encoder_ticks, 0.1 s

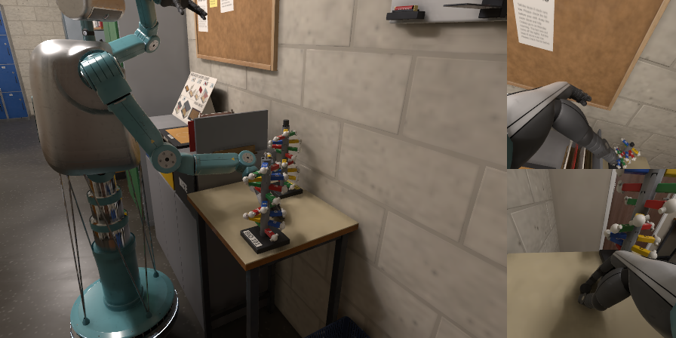R joints 26 11 1 62 -39 -75 134, 512 -489 17, 50 -28 -82, -48 -88 0, 10, tips 15 27 125, 16 60 126, 7 43 74. L joints 106 27 -41 114 67 -102 120, 433 51 666, 31 -78 -55, -92 -39 4, 96, tips 15 12 123, 21 -106 124, 4 -106 125. Torso joints 388. Base. Camera -50 -1303 595, 45 81 -38, 87 -49 0
2343,2179,2063,2749,1604,1196,3570,10,15,27,125,16,60,126,7,43,74,3254,2361,1584,3344,2811,887,3410,96,15,12,123,21,-106,124,4,-106,125,388,0,0,2048

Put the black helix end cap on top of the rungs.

2337,2180,2069,2797,1611,1167,3540,0,16,35,123,17,53,124,7,43,71,3254,2361,1585,3345,2811,887,3410,96,15,12,123,21,-106,124,4,-106,125,388,0,0,2048
